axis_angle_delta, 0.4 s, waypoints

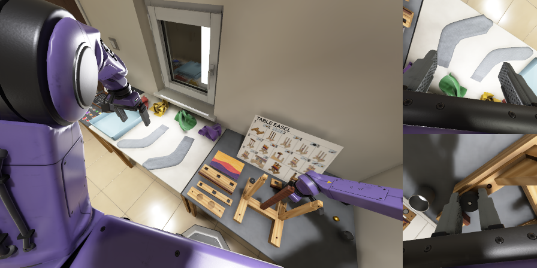R 408 -352 63, 0 0 -100, -73 68 0, 27. L 446 370 405, 0 0 -100, 0 100 0, 94. Base. Camera 125 18 786, 63 15 -77, 23 -97 0

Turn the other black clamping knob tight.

right position: 0.0 0.2 -0.1; rotation: 0.01 0.00 1.00 50.6; gripper: 3.9
left position: 0.0 0.0 0.0
base: 0.0 0.0 0.0
